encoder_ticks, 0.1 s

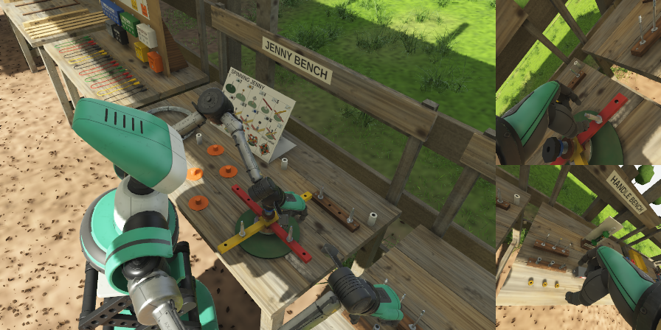R joints 111 76 -71 87 87 -81 6, 556 -442 283, 0 0 -100, 100 9 0, 42, tips 15 7 125, 15 86 125, 6 43 74, -10 41 65, -21 39 59. L joints 134 8 -111 100 80 -78 101, 509 -60 162, 4 5 -100, -98 -17 -4, 22, tips 16 -20 125, 17 -71 126, 6 -43 69, -10 -41 59, -22 -40 54. Torso joints 185. Base. Camera 199 -746 1081, 17 72 -67, 97 -22 0
3311,2909,1238,3039,3035,1125,2115,42,15,7,125,15,86,125,6,43,74,-10,41,65,-21,39,59,3569,2141,784,3187,2955,1165,3198,22,16,-20,125,17,-71,126,6,-43,69,-10,-41,59,-22,-40,54,185,0,0,2048

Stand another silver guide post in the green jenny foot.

3311,2908,1238,3038,3035,1125,2115,42,15,7,125,15,86,125,6,43,74,-10,41,65,-21,39,59,3588,2190,783,3168,2973,1179,3128,24,15,-20,125,15,-74,125,6,-43,73,-10,-41,62,-21,-40,56,185,0,0,2048
